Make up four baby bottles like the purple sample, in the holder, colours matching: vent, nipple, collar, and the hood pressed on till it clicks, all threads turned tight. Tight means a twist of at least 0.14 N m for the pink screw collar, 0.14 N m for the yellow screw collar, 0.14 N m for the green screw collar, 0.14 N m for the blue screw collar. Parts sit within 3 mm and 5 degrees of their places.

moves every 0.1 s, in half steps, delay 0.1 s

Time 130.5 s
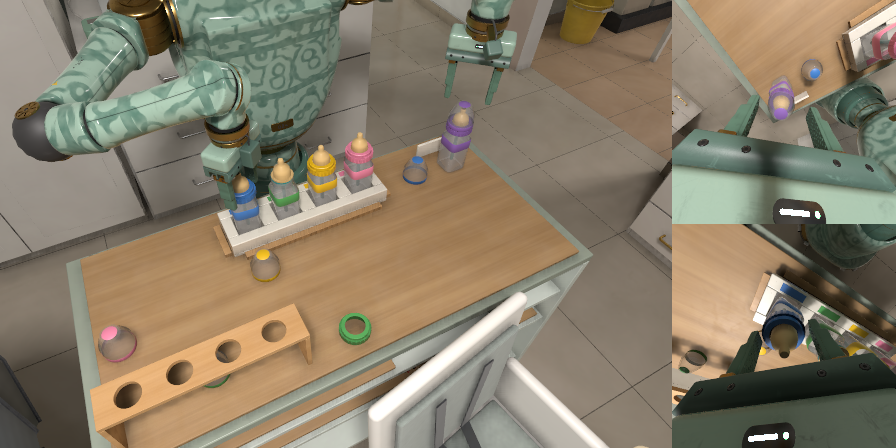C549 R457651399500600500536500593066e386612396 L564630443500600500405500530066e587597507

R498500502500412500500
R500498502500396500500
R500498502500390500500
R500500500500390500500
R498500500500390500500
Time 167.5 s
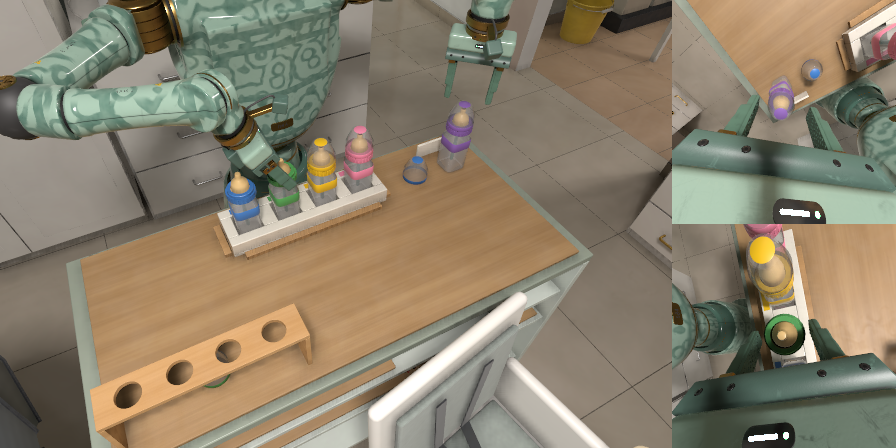C549 R475647408541589521546500411066e380601397 L563629443500600500405500530066e587597507

R496504499476500546500
R493502497476500544500
R496502499479494537500
R498502500487468520500
R498500500495438507500
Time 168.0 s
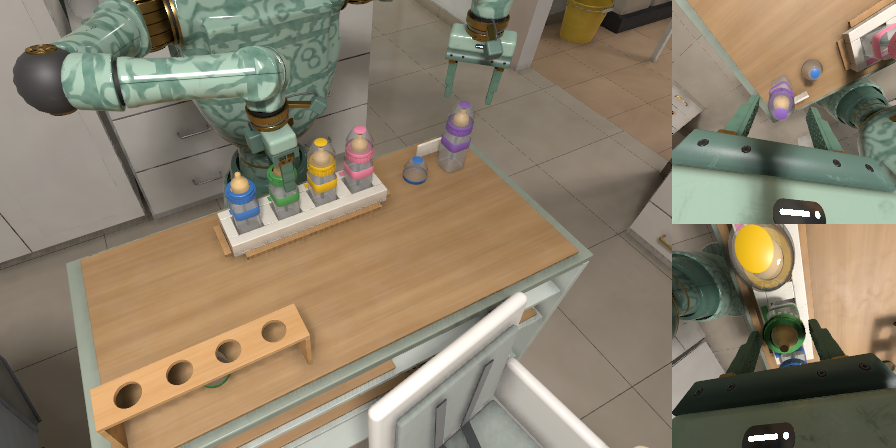C549 R474649408503600502547500412066e401588395 L564630443500600500405500530066e587597507

R496498501500410500500
R498498500500394500500
R500500502500390500500
R502500502500388500500
R500498502500388500500
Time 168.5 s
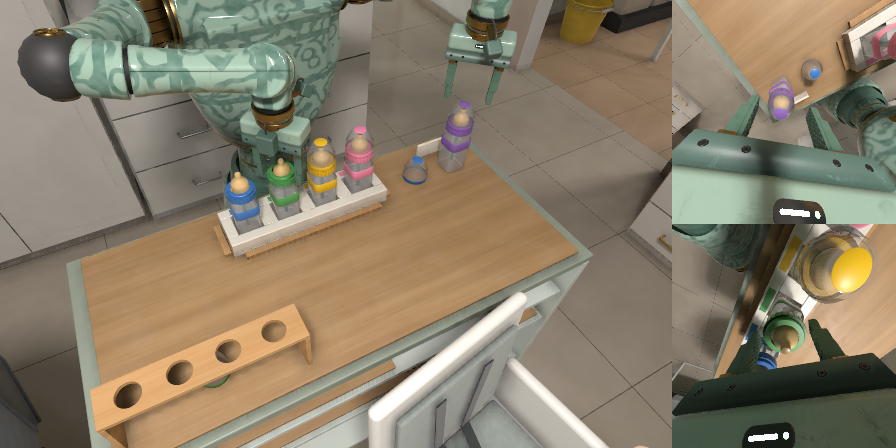C549 R474649408500600500597500475066e403583396 L564630443500600500405500530066e587597507

R498498500500388500500
R498500500502388500500
R500498502502392500500
R500500502500420500500
R500500500500452500484
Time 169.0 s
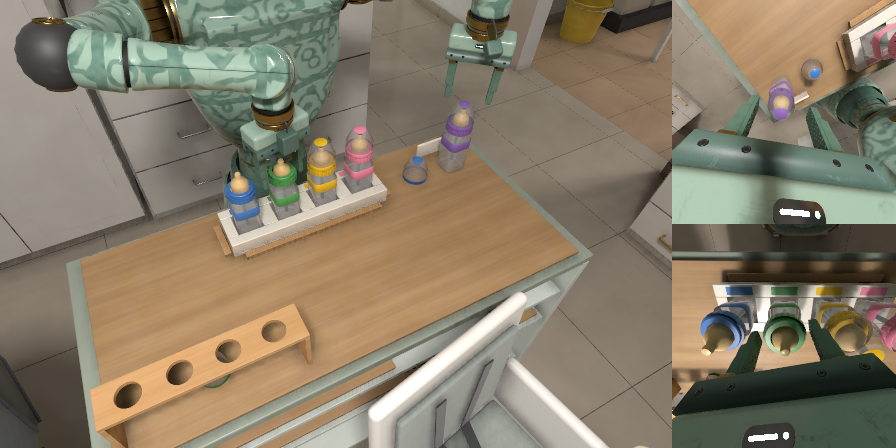C549 R474649408500600500570500572066e403580397 L564630443500600500405500530066e587597507

R500498500500478500500
hold
hold
R498498500500504500500
R498498500500532500495
